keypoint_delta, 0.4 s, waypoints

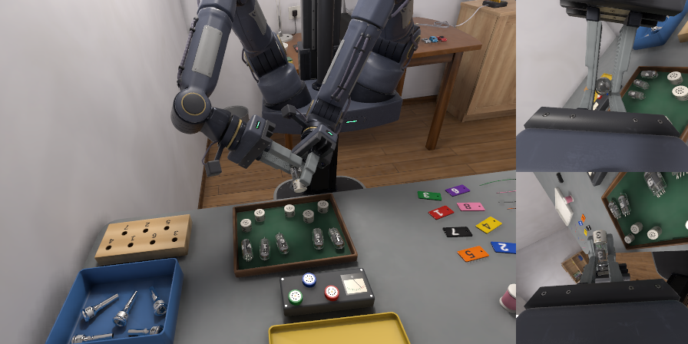R 27 371 496, 81 58 -7, -52 77 38, 21. L 41 396 467, -36 17 -92, -55 75 36, 24. Camera 537, -7 61 79, 99 11 0

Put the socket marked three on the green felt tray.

R500498503508488493490513506 L500500500506492497495507504
